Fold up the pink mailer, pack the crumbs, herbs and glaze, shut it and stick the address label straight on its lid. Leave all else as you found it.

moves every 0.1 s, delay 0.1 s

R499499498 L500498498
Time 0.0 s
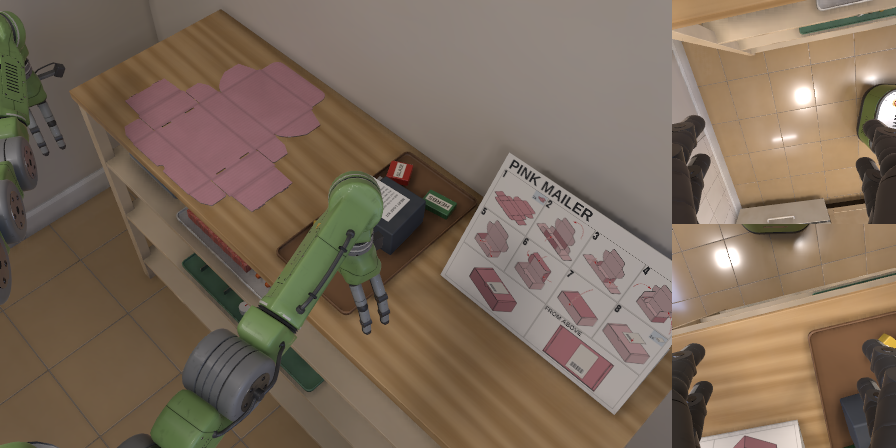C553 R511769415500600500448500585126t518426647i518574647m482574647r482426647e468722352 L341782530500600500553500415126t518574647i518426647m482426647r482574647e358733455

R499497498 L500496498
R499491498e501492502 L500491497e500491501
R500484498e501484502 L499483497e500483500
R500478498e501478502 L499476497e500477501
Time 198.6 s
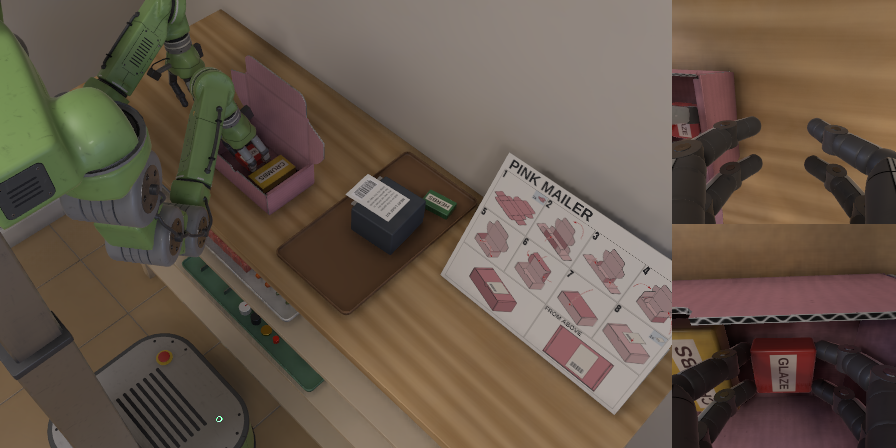C553 R452807532519597518431500573051t518467647i518533647m482533646r482466647e430767447 L422791558512598488432517571038t518527647i518473646m482473646r482527647e373755506

Rt500498500i500502500m500502500r500498500
hold
hold
Rm500501500
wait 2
R500482498
R501463497
R503452496
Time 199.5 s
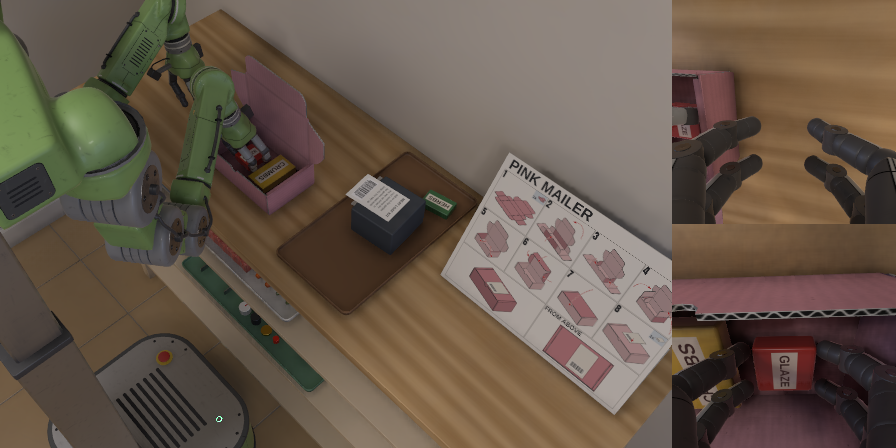C553 R453804532519597518431500573054t518465647i518535647m482535646r482465647e430766447 L422791558512598488432517571038t518527647i518473646m482473646r482527647e373755506

R506451492
R516463479499499500500
R527480465498498500500
R533491458497497501500
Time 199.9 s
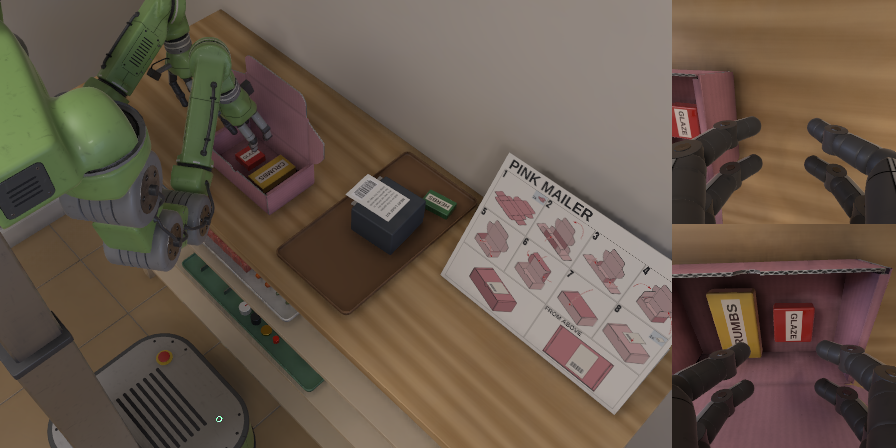C553 R456786527519597518431500572054t518465647i518535647m482535646r482465647e432762449 L422791558512598487432518571038t518527647i518473646m482473646r482527647e373755506

R534496456497497501500
R534498456498498501500
R534498457498498501500
R534498457497498500500
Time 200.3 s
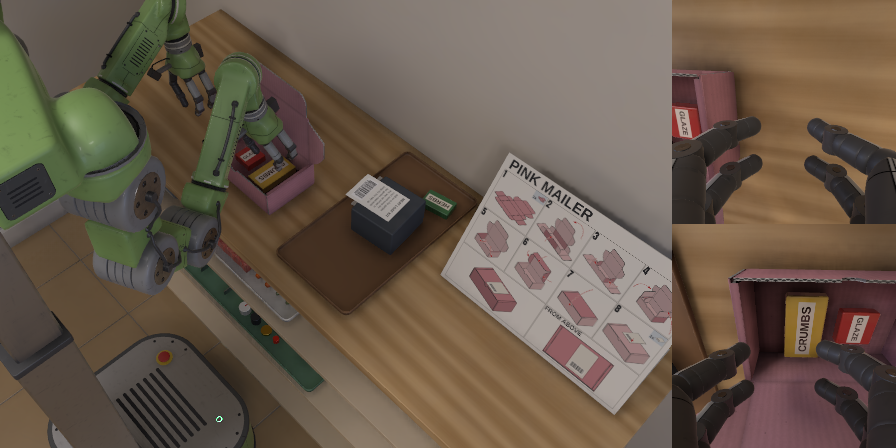C553 R469783512517597516428501569054t518465647i518535647m482535646r482465647e436762438 L422791558512598488432518571038t518527647i518473646m482473646r482527647e373755506

R535499457497498500500
R538499461497498500500
R542499466497498501500t500497500i500503500m500503500r500497500
R547500475497497501500t500492500i500509500m500509500r500492500
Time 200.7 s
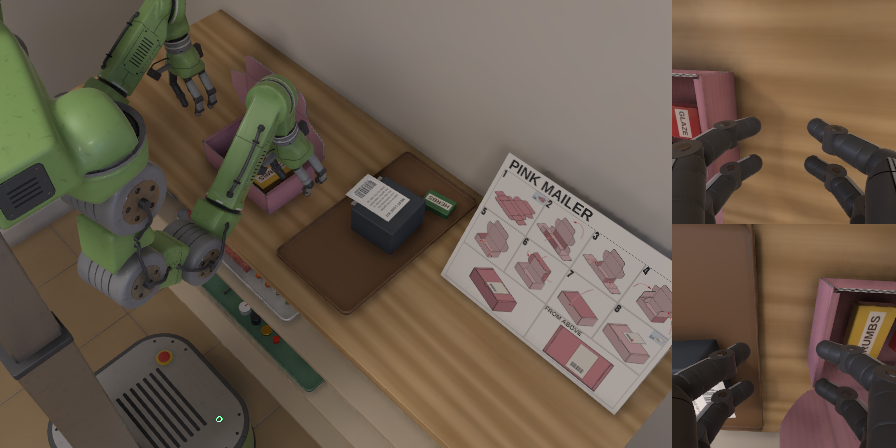C553 R487782492515598514425502567054t518465647i518535647m482535646r482465647e439761430 L422791558512598488432518571038t518527647i518473646m482473646r482527647e373755506

R551500486498497500500t500488500i500512500m500512500r500488500
R553500497498498500500t500491500
R553500505498498500500
R553500509498498499500
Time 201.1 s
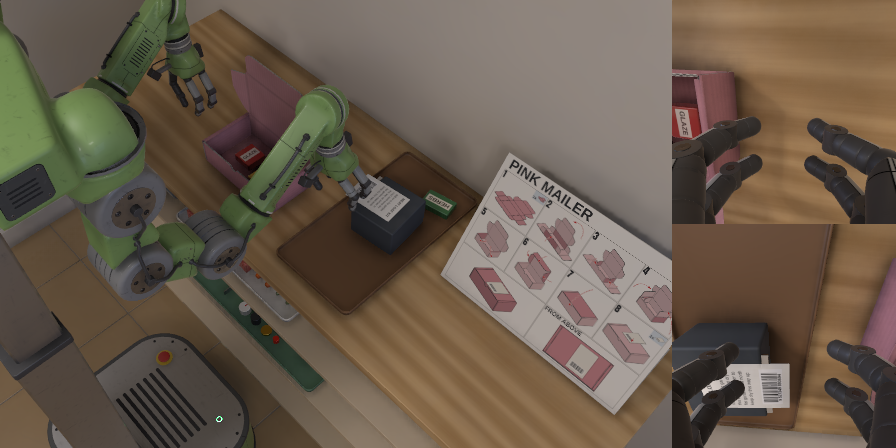C553 R508783485512599511423503563075t518454647i518545647m482545646r482454647e450758434 L422791558512598488432517571038t518527647i518473646m482473646r482527647e373755506

R553500510498498499500
R553500510498498499500
R552500510499498500500
R552500510499498500500
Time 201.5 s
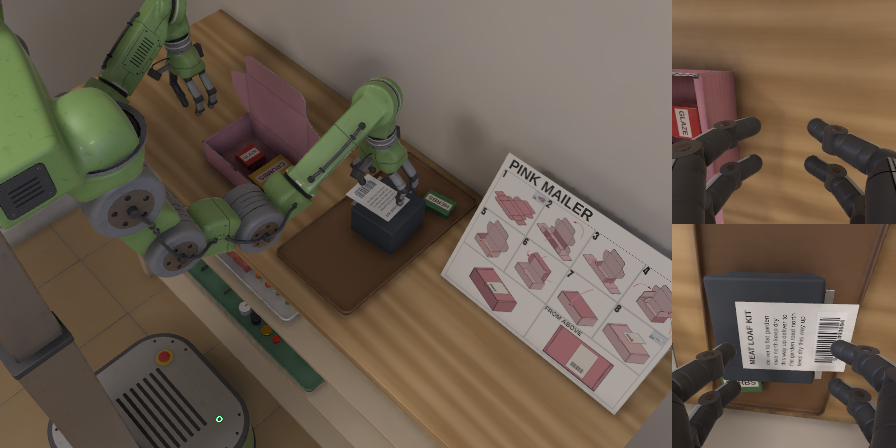C553 R532784490511599507420505560078t518453647i518547647m482547646r482453647e467750442 L422791558512598488432517571038t518527647i518473646m482473646r482527647e372755505

R551500510499498499500
R544499510499498499500
R533499508
R518498504501499498500
